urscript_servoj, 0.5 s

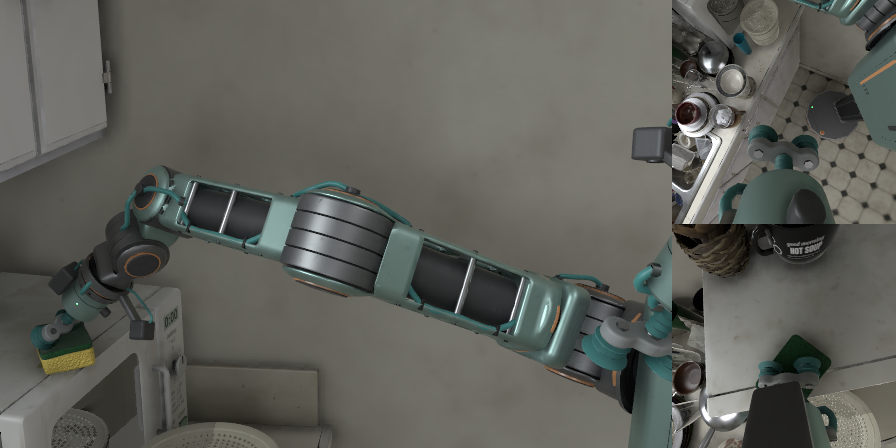R joints 117 11 -85 78 -51 1 47, 533 -748 319, 42 -56 -72, -80 -60 -1, 40. L joints 144 20 90 97 64 -55 68, 383 -15 510, -1 -44 -90, -82 52 -24, 40. Torso joints 771. Camera 862 238 750, -61 -74 -28, -77 64 0
servoj([2.0371, 0.1900, -1.4841, 1.3552, -0.8948, 0.0235, 0.8155]) # right
rq_move(0) # right
servoj([2.5215, 0.3565, 1.5685, 1.6881, 1.1166, -0.9628, 1.1897]) # left
rq_move(0) # left
set_torso([0.771])

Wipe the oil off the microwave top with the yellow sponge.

servoj([2.0269, 0.2073, -1.4387, 1.2455, -0.8557, -0.0203, 0.8662]) # right
servoj([2.5220, 0.3531, 1.5683, 1.6848, 1.1165, -0.9633, 1.1900]) # left
